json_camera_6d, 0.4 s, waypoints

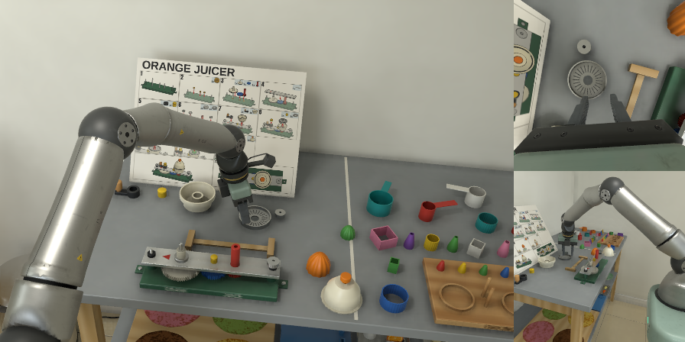R -34 105 1452, 14 77 62, 25 58 -78, 40. Base. Camera 990, 5 -81 -59
{"arm": {"position": [-0.034, 0.105, 1.452], "rotation": [0.958, -0.262, 0.114, 0.251, 0.578, -0.777], "gripper": 0.040}, "base": [0.000, 0.000, 0.000]}

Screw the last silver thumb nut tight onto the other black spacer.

{"arm": {"position": [0.058, 0.087, 1.494], "rotation": [0.874, -0.337, 0.352, 0.485, 0.540, -0.688], "gripper": 0.040}, "base": [0.000, 0.000, 0.000]}
